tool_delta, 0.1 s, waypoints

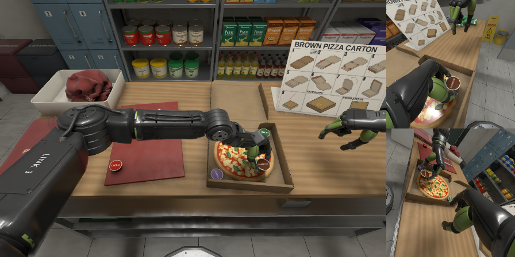R 418 425 320, -15 98 8, -85 -17 50, 32, tips 15 14 124, 15 79 126, 7 43 74, -10 40 66, -21 39 59. L 212 487 280, 33 86 -38, -76 1 -65, 20, tips 15 -23 124, 15 -70 125, 6 -45 63, -10 -43 56, -22 -42 51. Base. Head 0 49. Camera 577, 0 75 66, 100 0 0

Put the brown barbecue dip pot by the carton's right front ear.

R500500500500500500501t500500500i500500500m500500500r500500500l500500500 L529472522501499500486t501490498i501510498m500500500r500500500l501502502 B500500500 E501499
